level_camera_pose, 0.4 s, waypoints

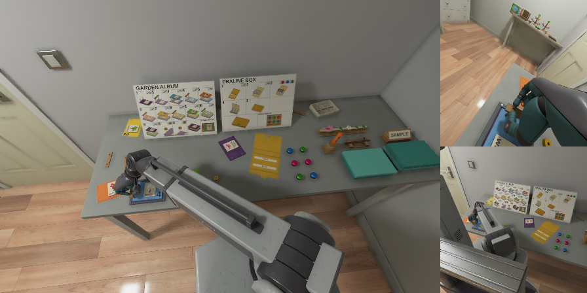R -379 819 319, 10 99 -13, -99 9 -9, 0, tips 18 34 105, 19 60 104, 7 32 70, -8 29 64, -17 31 56. Base. Camera 864, 0 82 57, 100 0 0
R405705330510599487401509491000t500500500i500500500m500500500r500500500l500500500 B500500500

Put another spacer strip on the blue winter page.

R406706330511598484401509490000t500509494i502492495m500500501r500500499l501500501
